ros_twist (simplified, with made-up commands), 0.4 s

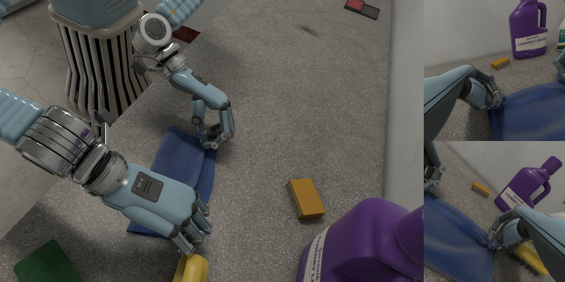R 527 -469 32, 0 0 -100, 98 21 0, 0, tips 16 81 126, 25 94 127, 6 96 127, -11 90 122, -28 93 106. L 496 -278 32, 9 -43 -90, -98 -21 0, 0, tips 15 -82 124, 24 -88 127, 6 -88 127, -11 -90 122, -28 -93 106. Camera 595 -658 518, -15 61 -78, 90 40 15

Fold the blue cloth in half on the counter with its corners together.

right_twist: {linear: {x: 0.000, y: 0.000, z: 0.005}, angular: {x: 0.00, y: 0.00, z: 0.00}}
right_gripper: {position: 0.001}
right_thumb: {thumb_x: -0.003, thumb_y: -0.055, thumb_z: 0.021}
right_index: {index_x: 0.006, index_y: 0.052, index_z: 0.011}
right_middle: {middle_x: 0.003, middle_y: 0.046, middle_z: 0.005}
right_ring: {ring_x: 0.000, ring_y: 0.037, ring_z: 0.002}
right_little: {little_x: -0.005, little_y: 0.038, little_z: 0.003}
left_twist: {linear: {x: 0.001, y: 0.000, z: 0.004}, angular: {x: 0.00, y: 0.00, z: 0.00}}
left_gripper: {position: 0.000}
left_thumb: {thumb_x: -0.002, thumb_y: 0.048, thumb_z: 0.020}
left_index: {index_x: 0.011, index_y: -0.054, index_z: 0.011}
left_middle: {middle_x: 0.001, middle_y: -0.038, middle_z: 0.008}
left_ring: {ring_x: 0.000, ring_y: -0.036, ring_z: 0.002}
left_little: {little_x: -0.005, little_y: -0.039, little_z: 0.003}
